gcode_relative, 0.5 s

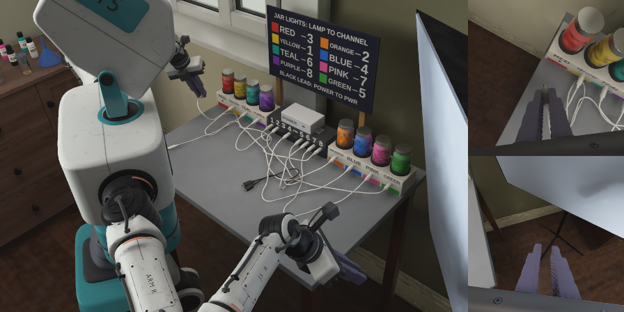R 470 -350 952, 65 0 -76, 0 -100 0, 17. L 335 607 891, 33 19 -92, 87 -44 22, 10. Base. Camera 120 -908 1801, 16 77 -62, 96 -27 -9

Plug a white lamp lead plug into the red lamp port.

T2 G91 G1 X44.3 Y19.1 Z-45.3 A21.6 B0.7 C-29.2 S0.0
